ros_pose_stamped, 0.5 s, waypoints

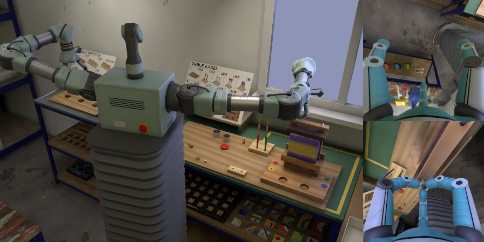R 353 -622 323, 1 0 -100, -97 24 -1, 15, tips 0 -17 133, 13 7 132, -13 7 132. L 243 459 441, 0 0 -100, 48 -88 0, 142, tips 0 82 147, 71 -41 147, -71 -41 147. Base. Camera -1136 -600 1131, 81 29 -50, 32 -95 -3
right_pose: {position: {x: 0.3531, y: -0.6223, z: 0.3232}, orientation: {x: -0.616, y: 0.788, z: -0.003, w: 0.004}}
right_gripper: {position: 0.0148}
right_thumb: {thumb_x: 0.0000, thumb_y: -0.0165, thumb_z: 0.1326}
right_index: {index_x: 0.0130, index_y: 0.0066, index_z: 0.1322}
right_middle: {middle_x: -0.0133, middle_y: 0.0071, middle_z: 0.1320}
left_pose: {position: {x: 0.2430, y: 0.4589, z: 0.4410}, orientation: {x: 0.969, y: 0.246, z: -0.001, w: 0.001}}
left_gripper: {position: 0.1421}
left_thumb: {thumb_x: 0.0000, thumb_y: 0.0820, thumb_z: 0.1466}
left_index: {index_x: 0.0711, index_y: -0.0410, index_z: 0.1465}
left_middle: {middle_x: -0.0711, middle_y: -0.0410, middle_z: 0.1466}
base: {forward: 0.0000, left: 0.0000, turn_left: 0.000}

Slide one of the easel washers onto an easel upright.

right_pose: {position: {x: 0.3531, y: -0.6223, z: 0.3112}, orientation: {x: -0.616, y: 0.788, z: -0.001, w: 0.001}}
right_gripper: {position: 0.0006}
right_thumb: {thumb_x: 0.0000, thumb_y: -0.0139, thumb_z: 0.1306}
right_index: {index_x: 0.0090, index_y: 0.0039, index_z: 0.1294}
right_middle: {middle_x: -0.0108, middle_y: 0.0052, middle_z: 0.1305}
left_pose: {position: {x: 0.2431, y: 0.4599, z: 0.4407}, orientation: {x: 0.969, y: 0.246, z: -0.001, w: 0.002}}
